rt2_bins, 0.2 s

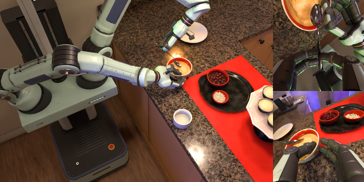R 300 571 975, -4 83 -55, 92 -19 -35, 9, tips 0 -17 176, 15 14 178, -15 14 178. L 165 543 1078, -6 -64 -76, 75 -53 38, 2, tips 0 14 159, 15 -9 160, -15 -11 159. Camera 978 26 2047, -54 23 -81, 45 89 -4

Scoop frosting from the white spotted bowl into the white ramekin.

0 128 128 127 128 128 128 254 128 130 128 128 126 128 128 126 128 128 128 118 128 128 128 255 128 128 128 128 128 128 128 128 128
